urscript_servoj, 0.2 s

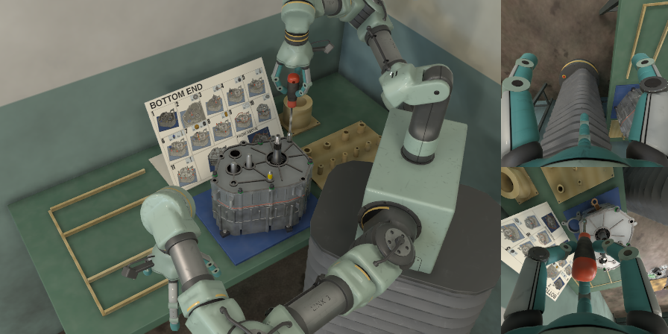R joints 115 57 -82 118 -116 138 103, 374 -276 370, 0 0 -100, -3 100 0, 27, tips 0 -21 146, 19 11 147, -18 11 146. L joints 117 67 -97 111 -120 128 -11, 409 368 312, 0 0 -100, 98 -19 0, 142, tips 0 82 146, 71 -41 147, -71 -41 147. Torso joints 352. Base. Camera 53 927 1295, 24 -67 -70, -94 -35 0
servoj([2.0109, 0.9876, -1.4286, 2.0634, -2.0250, 2.4159, 1.7900]) # right
rq_move(207) # right
set_thumb([0.000, -0.021, 0.146]) # right
set_index([0.019, 0.011, 0.147]) # right
set_middle([-0.018, 0.011, 0.146]) # right
servoj([2.0353, 1.1683, -1.6894, 1.9423, -2.0873, 2.2345, -0.1973]) # left
rq_move(0) # left
set_thumb([0.000, 0.082, 0.146]) # left
set_index([0.071, -0.041, 0.147]) # left
set_middle([-0.071, -0.041, 0.147]) # left
set_torso([0.352])
set_base([0.000, 0.000, 0.0000])

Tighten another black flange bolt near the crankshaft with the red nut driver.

servoj([2.0546, 0.9746, -1.4468, 2.0325, -2.0174, 2.4404, 1.7090]) # right
rq_move(245) # right
set_thumb([0.000, -0.009, 0.141]) # right
set_index([0.004, 0.002, 0.139]) # right
set_middle([-0.004, 0.003, 0.139]) # right
set_thumb([0.000, 0.082, 0.147]) # left
set_base([0.000, 0.000, 0.0003])
